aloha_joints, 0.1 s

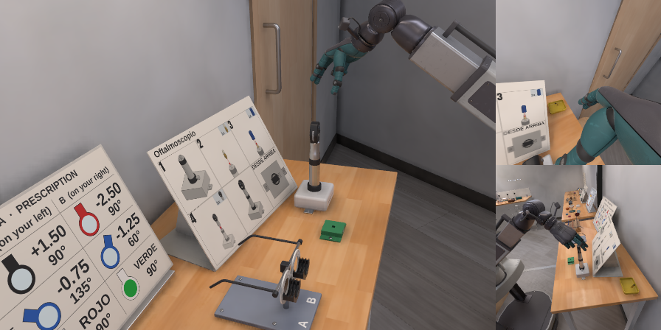R joints -7 124 106 -8 -81 48, 681 75 309, 24 35 -90, 82 -57 0, 93, tips 15 -10 122, 24 103 119, 6 105 123, -9 31 78, -18 32 69. Torso joints 510. Base. Camera 125 1097 646, 57 -70 -44, -79 -61 -5
[-0.115, 2.157, 0.106, -0.144, -1.411, 0.845, 1.00, 0.015, -0.010, 0.122, 0.024, 0.103, 0.119, 0.006, 0.105, 0.123, -0.009, 0.031, 0.078, -0.018, 0.032, 0.069, 0.510, 0.000, 0.000, 0.000]

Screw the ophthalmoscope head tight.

[-0.081, 2.162, 0.097, -0.155, -1.359, 0.970, 1.00, 0.015, -0.009, 0.122, 0.024, 0.104, 0.119, 0.006, 0.105, 0.123, -0.009, 0.031, 0.078, -0.018, 0.032, 0.070, 0.510, 0.000, 0.000, -0.001]
